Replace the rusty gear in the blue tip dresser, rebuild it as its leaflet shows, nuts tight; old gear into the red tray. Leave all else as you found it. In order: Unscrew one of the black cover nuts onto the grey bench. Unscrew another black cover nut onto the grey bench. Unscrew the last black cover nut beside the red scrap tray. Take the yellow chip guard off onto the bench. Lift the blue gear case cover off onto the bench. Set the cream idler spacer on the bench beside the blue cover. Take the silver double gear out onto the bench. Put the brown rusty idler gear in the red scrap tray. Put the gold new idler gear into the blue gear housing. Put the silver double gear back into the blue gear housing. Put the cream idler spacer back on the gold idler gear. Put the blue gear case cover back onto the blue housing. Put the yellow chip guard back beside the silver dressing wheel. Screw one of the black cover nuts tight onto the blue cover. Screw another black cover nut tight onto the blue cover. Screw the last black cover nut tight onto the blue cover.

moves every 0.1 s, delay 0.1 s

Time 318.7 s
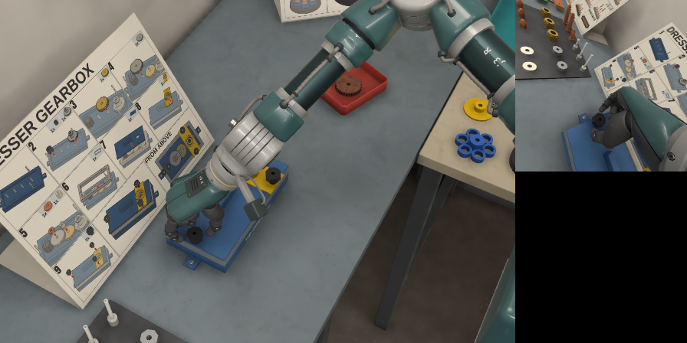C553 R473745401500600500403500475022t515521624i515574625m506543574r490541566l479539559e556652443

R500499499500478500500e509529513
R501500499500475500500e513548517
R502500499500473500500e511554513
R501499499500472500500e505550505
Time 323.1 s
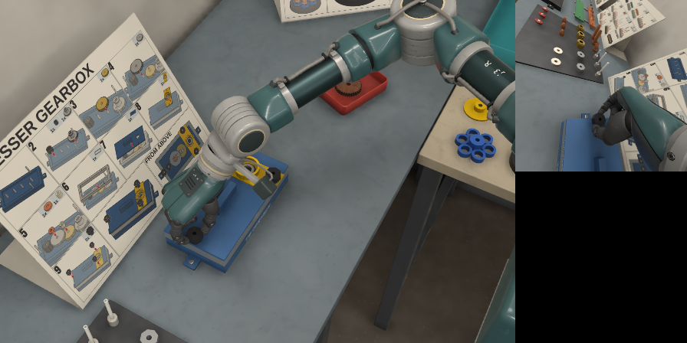C553 R473745401501600500412501453011t515529624i515565625m506544565r490541557l479540552e563673450

R500499500501537500500
R500499500501539501500e493519495
R500499500500544501500t500514496m500501499r500501499l500501499
R500499500500551500500
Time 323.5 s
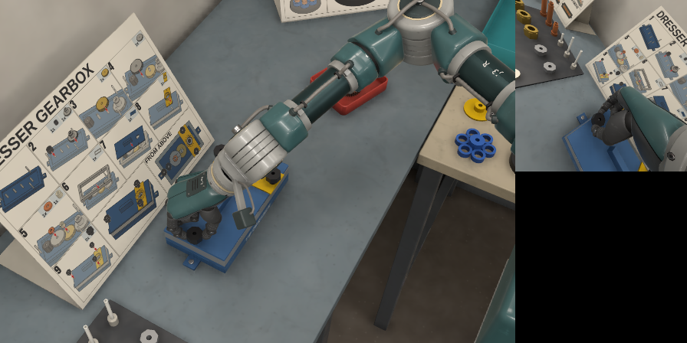C553 R473745401501600500400501504011t516529624i515565625m506544563r490542556l478541551e561675449

R500499500500555500500e467510476
R500499500501557500500
R501499500501557500500e464512467
R501499499501556499500
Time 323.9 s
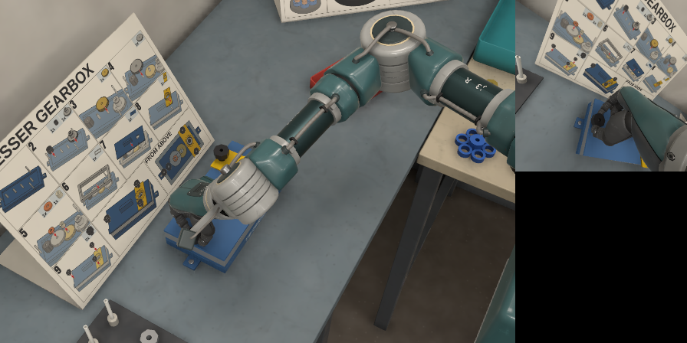C553 R472745401500600498432501574012t515527624i515564625m506545562r490543555l478542550e549681440

R502499499500556499500e466503463
R502500498500556499500e467486463
R502499498500556499500e469477463
R502499498500556499500e474483464
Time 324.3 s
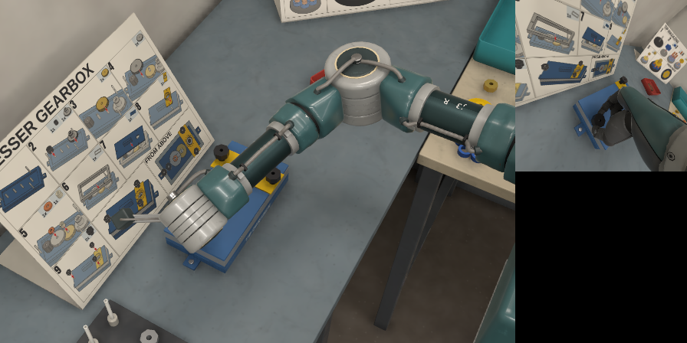C553 R472745401499600499509501600012t514527624i515564625m506545562r490543555l478542550e536682425

R501499498500555499500e482498468
R501499498500554499500
R502499498500537499500
R502499498500515500500
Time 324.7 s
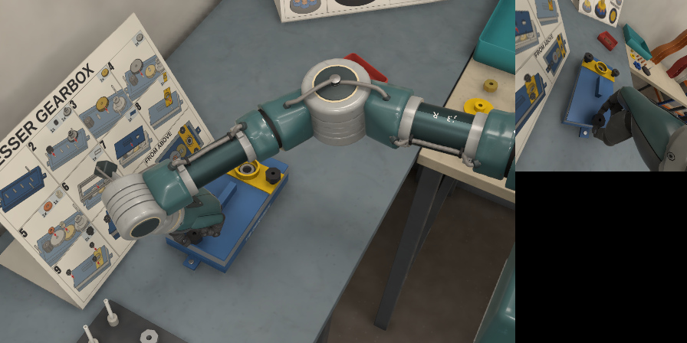C553 R472745402499600500579501561012t514528624i515564625m506545562r490543555l478542550e527680412

hold
hold
R501499498500497500500t502514496i502489497
R501499498500494500500t501506499i501495499e500495500
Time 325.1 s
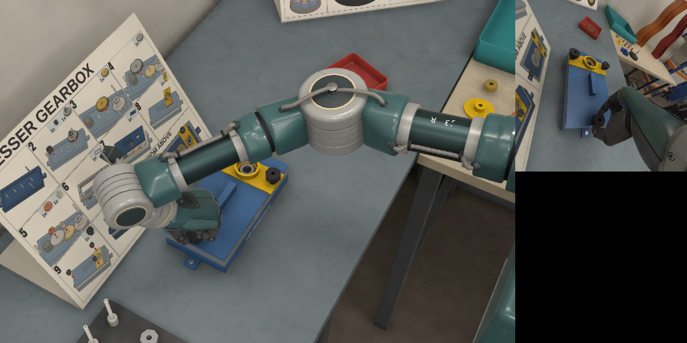C553 R472745401499600500587501549012t514527624i515564625m506545562r490543555l478542550e527681411

R501499498500487500500t499500500i499500500e500488502
R500499498501478500500t499499500i500501500
R500499499501462501500t499498500i500501500e504484512
R500499500500448501500t499497500i500501500
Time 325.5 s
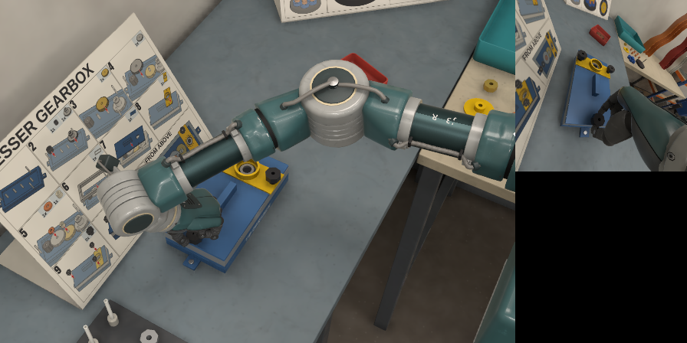C553 R472745401500600500576500564014t515526624i515566625m506545562r490543555l478542550e527677412

R500499500500441500500t499495500i500502500m500500501e515478527
R500500500500440500500t500496500i500504500m500499505r500499502l500499501
R501500499500441500500t500497500m500498507r500498506l501498505
R501500499500441500500i500503500m500498507r500499505l501497505
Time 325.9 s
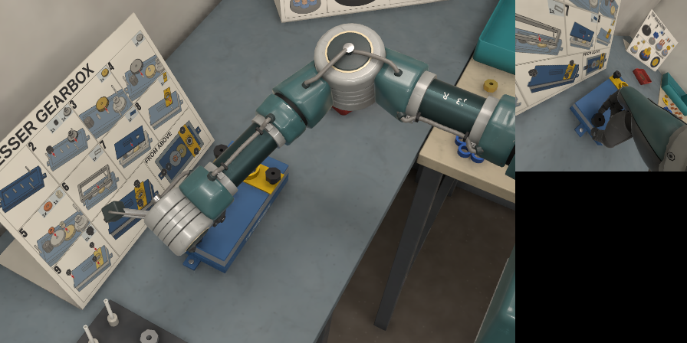C553 R472745401500600499505501600020t514522624i515570625m506545564r490542556l478542551e533668423

R500498499500441501500m500500506r500499507l501499506e532486535
R500499499500441501500m500500505
R500499499500440501500m500500502r500499504l500501503e536490531
R500499500500442500500m500500502r500500502l500500502
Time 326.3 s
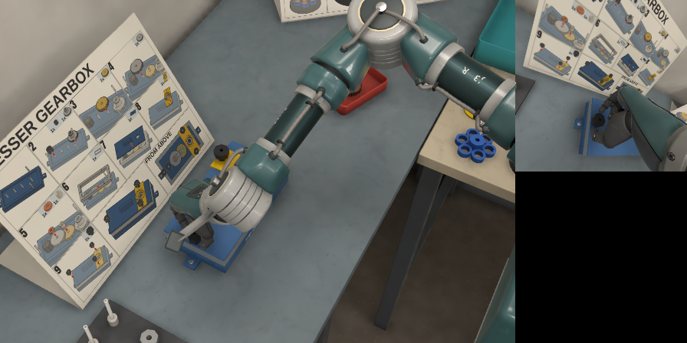C553 R472745401501600499426501567022t514521624i515573625m506543572r490540564l479539557e546663437

R500499500500451500500e525491517
R500499499499461501500
R500500498499466500500e508487503
R500499499499469500500
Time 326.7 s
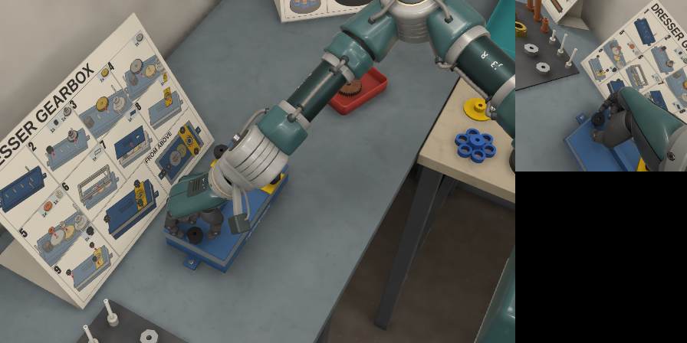C553 R473745401501600500400501500022t514521624i515573625m506543574r490540566l478539559e557659445

R499498500499473500500
R499499500500476500500e503510504
R500499499500477501500e509530511
R501500499500477500500e511541512
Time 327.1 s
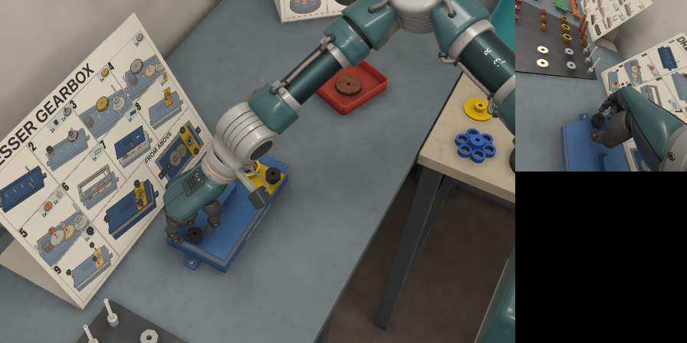C553 R472745401501600500408501460022t514521624i515573625m506543574r490540566l478539559e557656445

R501500499500475500500
R501499499500468500500
R501499499500461500500e496555494
R501500499500455500500
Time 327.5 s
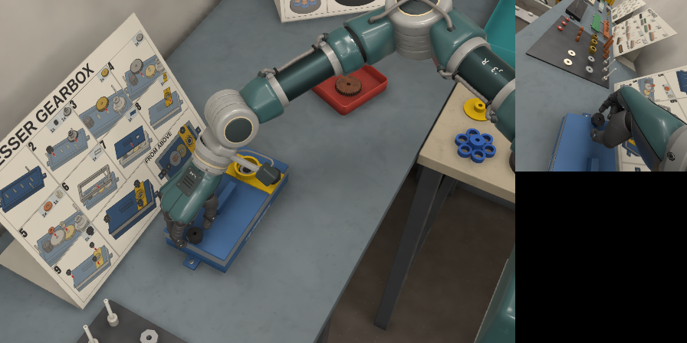C553 R473745401501600500430501428022t514521624i515573625m506543574r490540566l478539559e560671448

R502502500500448500500
R500499498500442501500
R500500497500440500500e451502454
R500500497501440500500
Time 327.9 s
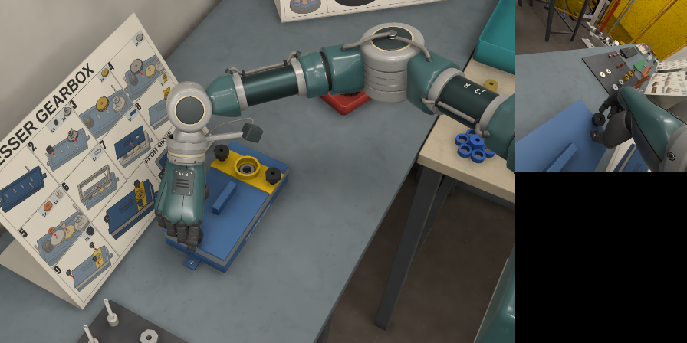C553 R473745402500600500497500400022t514521624i515573625m506543574r490540566l478539559e549686438

R500499498501440500500
R501500499501440500500e459490441
R501499499502440500500
R501497499503449500500
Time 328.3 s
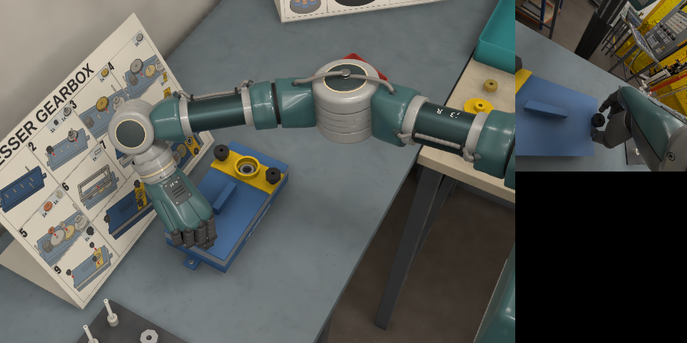C553 R472746401500600498575499434022t514521624i515573625m506543574r490540566l478539559e530684417

R501498499502471500500
R501498501
hold
hold
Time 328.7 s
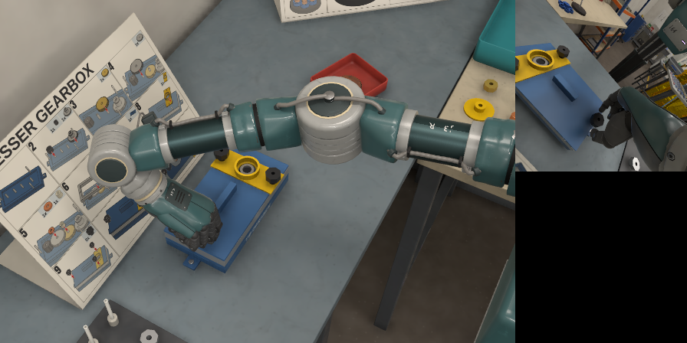C553 R472745401500600499597500476022t514521624i515573625m506543574r490540566l478539559e526682408

hold
Rt501501500i500498500
Rt501505500i500495500
R501500499
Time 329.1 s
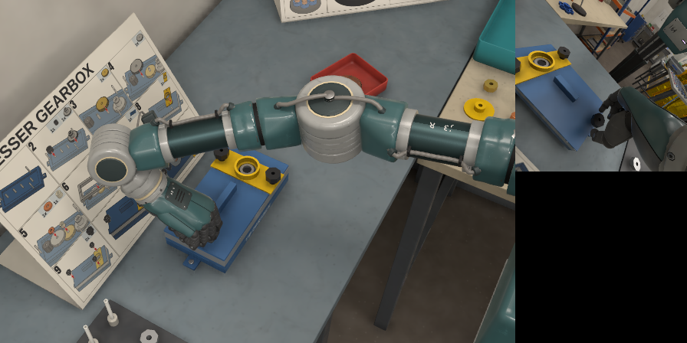C553 R472745401500600500597500476022t515521624i515573625m506543574r490540566l478539559e526681408

R501500499501501500500t500504500i500495500
R502500499501503500500t500503500i500495500
R502499498500506500500t500503500i500495500
R502499499500511500500t500504500i500495500
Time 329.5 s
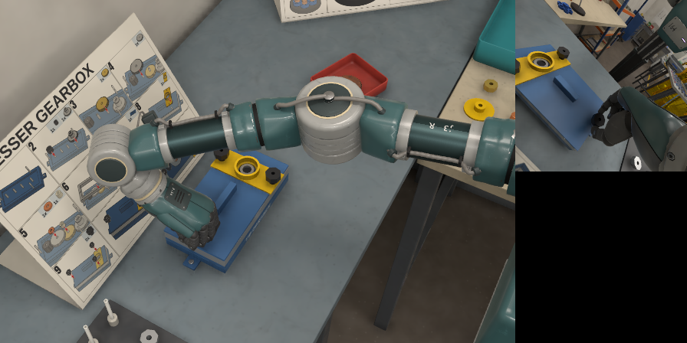C553 R472745401500600501597500474014t515526624i515567626m506543574r490540566l478539559e526682408

R501500499500519500500t500503499i500496499
R501500499500536500500t501509498i501490497m500500498r500500498l501500498
R501500499500551500500t502516496i502484495m500500497r500500497
R501499501500558500500t502516495i502484494m500500497l501500497e534508550
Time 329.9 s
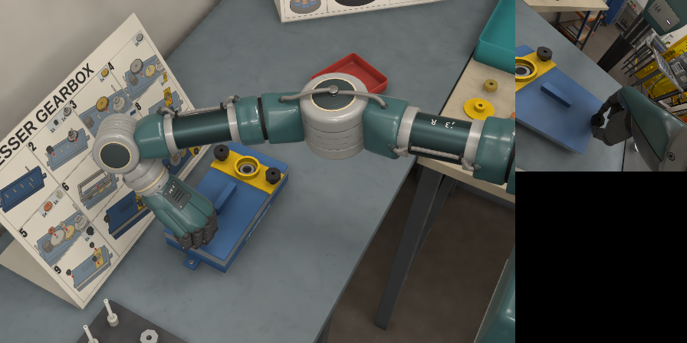C553 R472745401500600501584500445012t515527624i515565626m506543574r490540565l479539559e528683413

R501499501500560500500t502517495i503483494m500500497r500500497
R501499500500561500500i503482494m500500497r500500497l501500498e548505552
R501498500500560501500t503516496m500500497l500500498
R501498500500556501500m500500497r500500497l500500498
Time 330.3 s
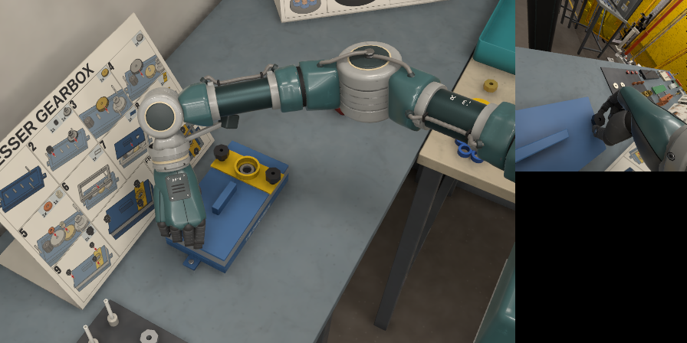C553 R472745401501600501512501401010t514529624i515565625m507544570r490540562l479539556e545686434

R501498500500552501500e537490529
R501499499500547501500m500500497r500501497l500501498
R501499499500540501500e520480515
R501499499500535501500m500500497r500501498l500501498
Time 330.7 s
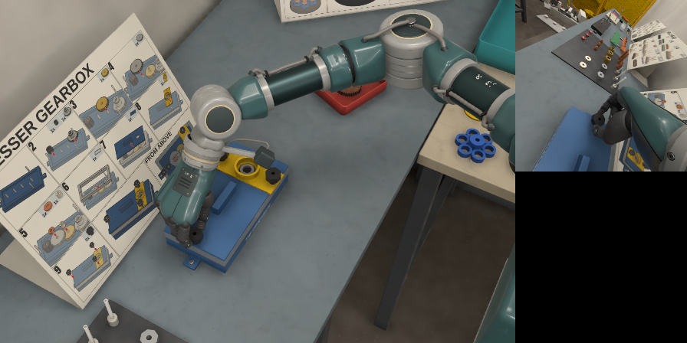C553 R472745401501600500439501420010t514529624i515565625m507544567r490540559l479540554e561683447

R501499499501533500500
R501499499501534500500e505497503
R501499500501534500500t503515495m500501499r500501499l500501499
R501499500501534501500
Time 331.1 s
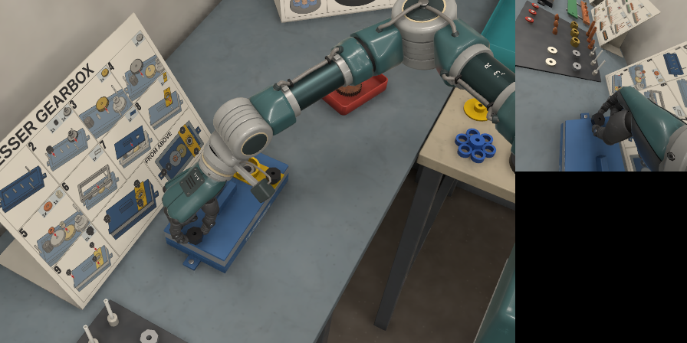C553 R473745401501600499408501460010t514529624i515565625m507544564r490541557l478541552e564677450

R500499499501538501500
R500499499501543500500r499502499
R500499499501548500500
R500499499501553500500e470510479
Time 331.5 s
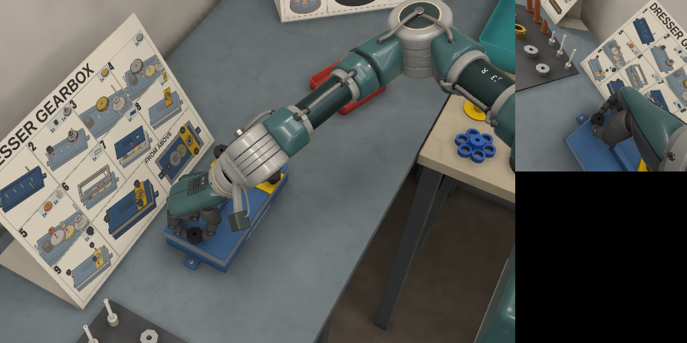C553 R473745401501600499401501514011t516529624i515565625m507545563r490542556l478542551e562681448

R500499499501558500500
R500499499501560500500e461512466
R501499498501560499500
R501499498500560499500e462499461
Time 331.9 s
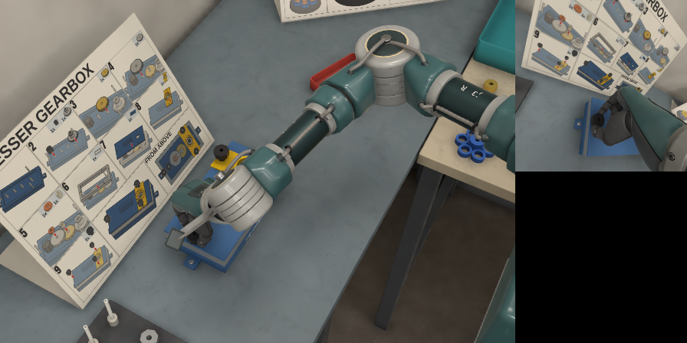C553 R472745401499600498443501582012t515527624i515564625m507545563r490543556l478542551e548686437

R501500498500560499500e462478461
R501499497501560499500e466468461
R500499498501560499500e471473460
R500499498500560499500
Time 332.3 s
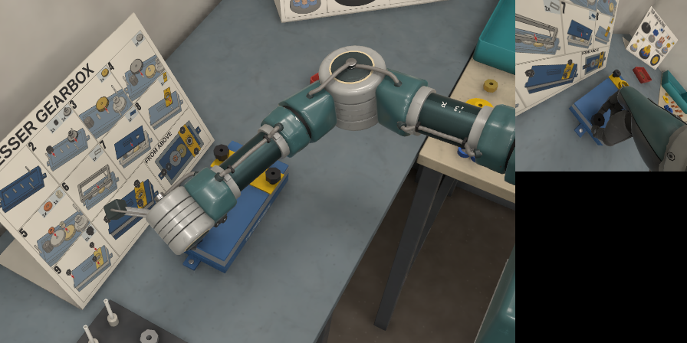C553 R473745401499600499528501596012t515527624i515564625m507545563r490543556l478542551e533680422

R500499498499556499500
R500499498499535499500
R500499498500513500500
hold
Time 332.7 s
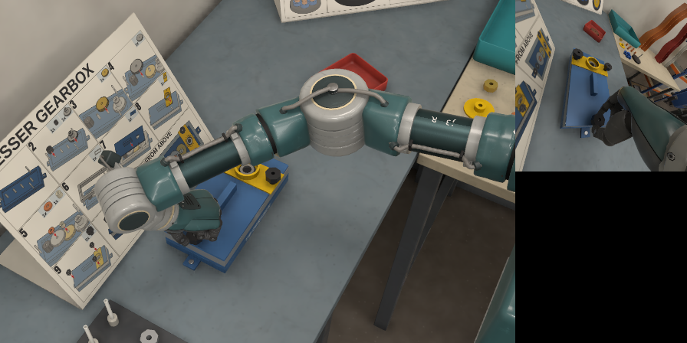C553 R472745401500600500585500552011t515528624i515564625m507545563r490543556l478542551e527681411

hold
R500499499500498500500t502513497i502487496e499494499
R500499499500495500500t501504499i501496499e500492500
R500499498500488500500t500499500i500501500e500488502
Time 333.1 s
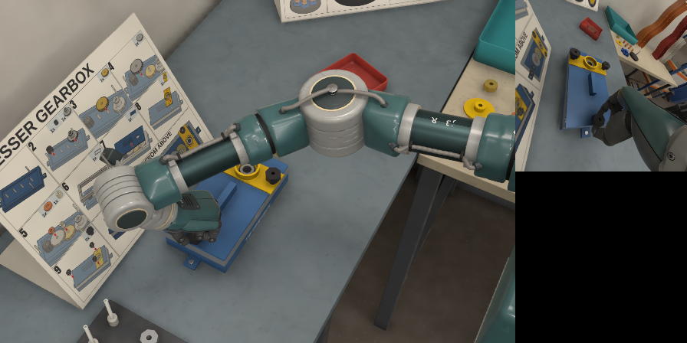C553 R472745401499600500586500551012t515528624i515564625m507545563r490543556l478542551e527680411

R500499499500479500500i500501500
R501499499500464500500t499497500i500501500e506483513
R501499500500451501500t499497500i500501500
R501499499500445501500t499494500i500505500m500500502r500499501l500499501
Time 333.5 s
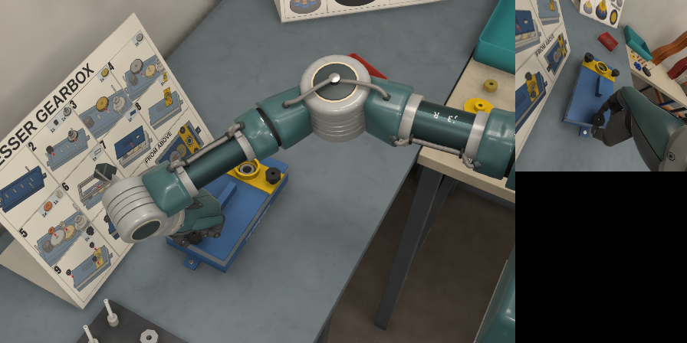C553 R472745401499600500565500576015t515526624i515567626m507545563r490543556l478542551e528675414

R501500499500445500500t500496500i501506499m500499506r500499502
R500499499500445500500i500504499r500498506l501498505
R500499499500444500500i500502500m500500506r500499504l501499503
R500499499500444500500m499500506r500499507l501499506e528485532
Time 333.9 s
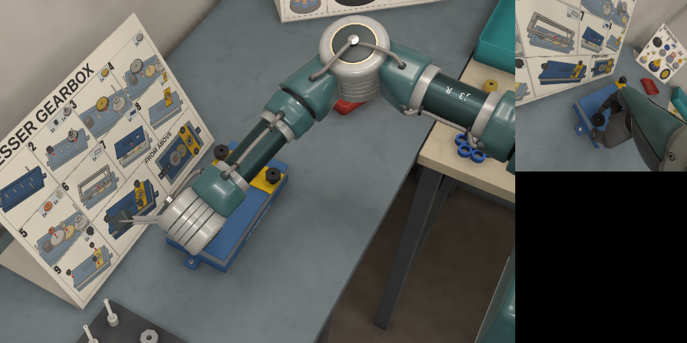C553 R472745401500600499489501599022t515521624i515573625m507544568r490542558l478540553e535667426

R500499500500444501500r500499505
R500499499500444501500l501499504e533488530
R501500499500445500500i500499500m500500501l500500502
R500499499500448500500r500500501e527491520
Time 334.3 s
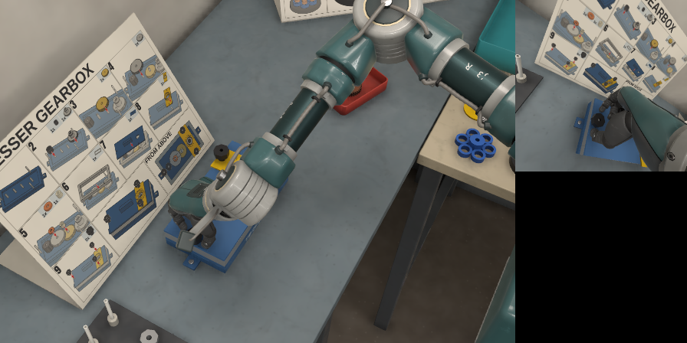C553 R473745401501600499419501558022t515521624i515574625m506543573r490540565l479539559e548661439

R500500499500452500500
R499499500499460501500e510485505
R499500500499470500500
R499499499499477500500
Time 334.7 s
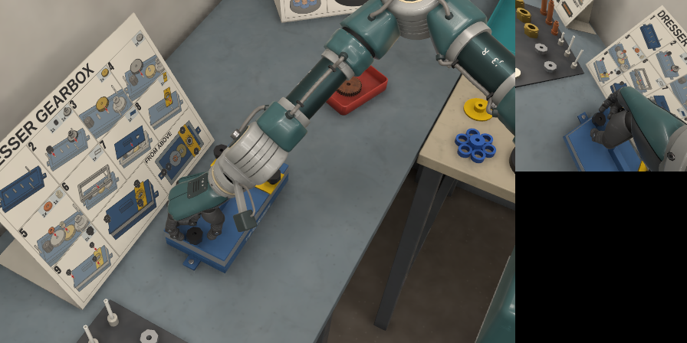C553 R473745401501600500400501491022t515521624i515573625m506543574r490540566l478539560e556656445

R500500499499479500500
R500499500500479500500e505512505
R500499499500477500500e511534512
R501499499500473500500e512551514
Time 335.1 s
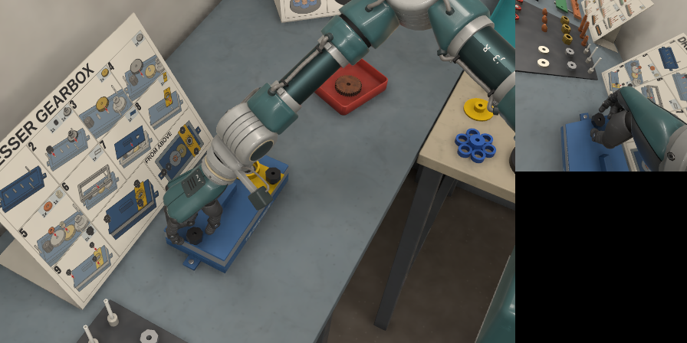C553 R472745401501600500409501459022t515521624i515573625m506543574r490540566l478539560e556654444

R501498499500471500500e509552509
R501500499500470500500e502547501
R501500498500463501500e493547492
R500499499500454501500
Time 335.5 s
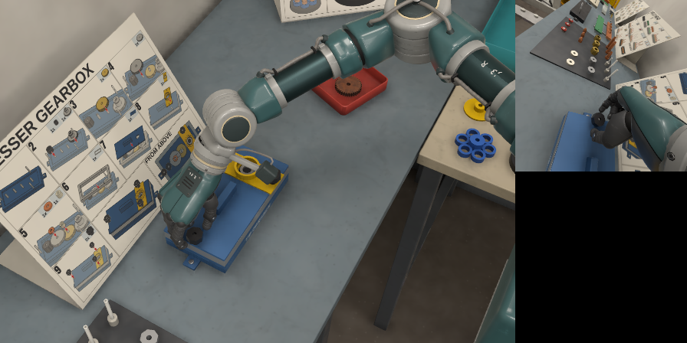C553 R473745401501600500432501427022t515521624i515573625m506543574r490540566l478539560e560674448

R501502499500448500500
R500500498500445500500
R501499498500443500500
R501499498500443500500
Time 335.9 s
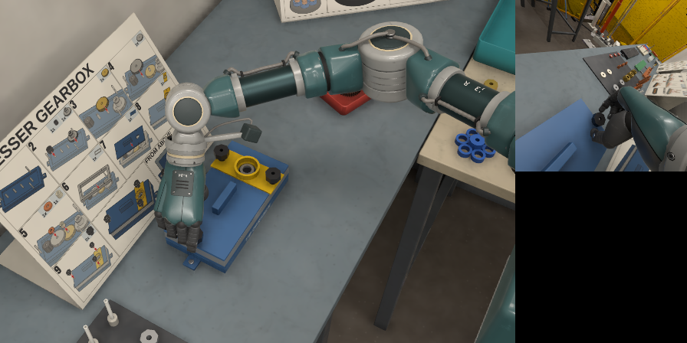C553 R473745401500600500498500400022t515521624i515573625m506543574r490540566l478539560e548685438

R500498498501443500500e455491446
R500499498502443500500
R500497499502444501500
R501497499502444501500
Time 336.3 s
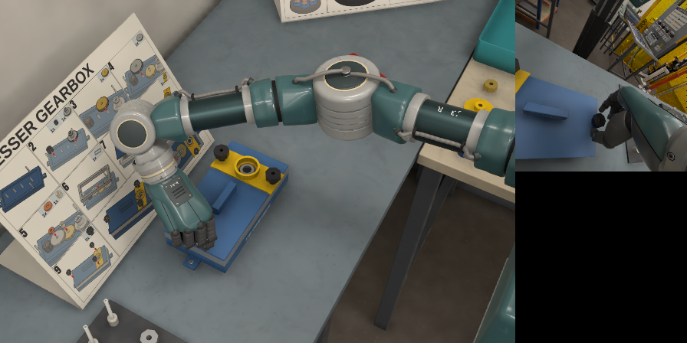C553 R472746401500600499573500432022t515521624i515573625m506543574r490540566l478539560e531683417

R501498500502456500500
R500498500502477500500
hold
hold
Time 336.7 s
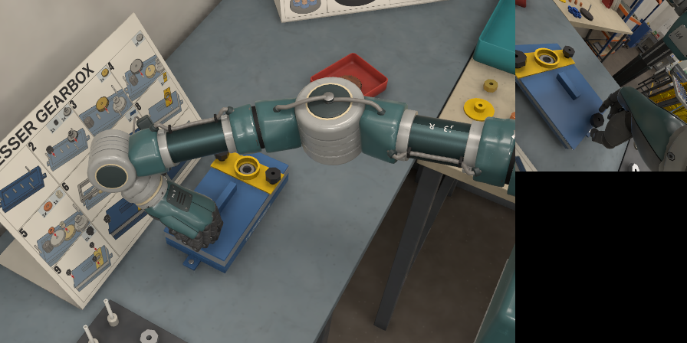C553 R472745401500600499599500485022t515521624i515573625m506543574r490540566l478539560e525681407

hold
hold
R501499499501500500500t500502501i500497500
Rt500504501i500495500
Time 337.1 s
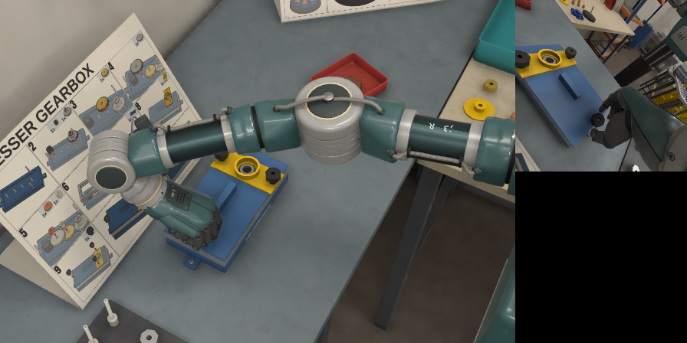C553 R472745401500600500599500486022t515521624i515573625m506543574r490540566l478539560e525681407

Rt500504500i500495500
Rt500506500i500495500
R502500500500501500500t500505500i500495500
R502500499500502500500t500504500i500495500
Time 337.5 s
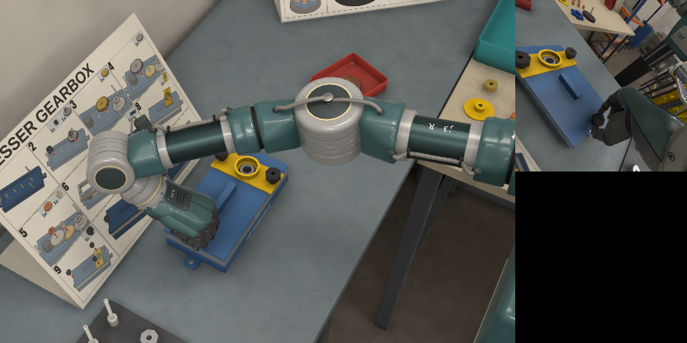C553 R472745401500600500599500486014t515526625i515567626m506543574r490540566l478539560e525681407

R502500499500503500500t500500499i500494500
R501500499500505500500t502518495i502483495m500500499r500500499l501500499
R501500499500511500500t504535486i506468485m500500497r500500497l501500497
R501499499500520500500t507547475i509457473
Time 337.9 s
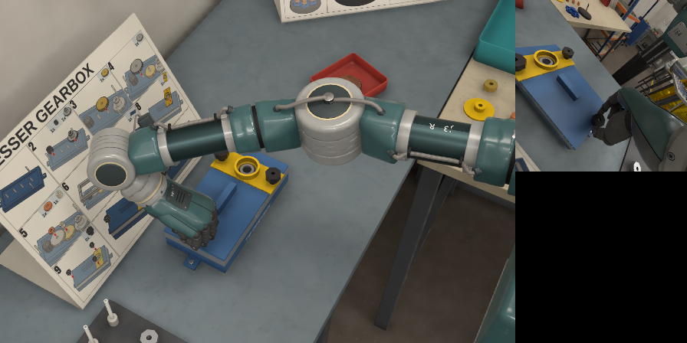C553 R472745401500600500598500480011t514528624i515564626m506543573r490540565l479539559e525681407

R501499499501536500500i509458474m500500497r500500497l501500497e508502516
R501499499501550500500t507546475i509457474m500500497r500500497l501500497
R502499500500557500500m500500497
R502499499500559501500m500500497r500500497l500500498e538509553
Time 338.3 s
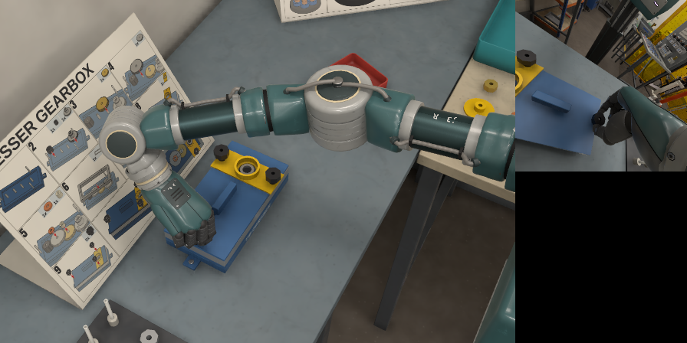C553 R472745401500600502570501429009t514531624i516565625m506544569r490540561l479539555e529683415

R502498499500560501500t509544476i509455473m500500497r500501497l500500498
R501498499500560501500e547504548
R501498499499559501500m500500497r500501498l500501498
R501498498500556501500e542493534
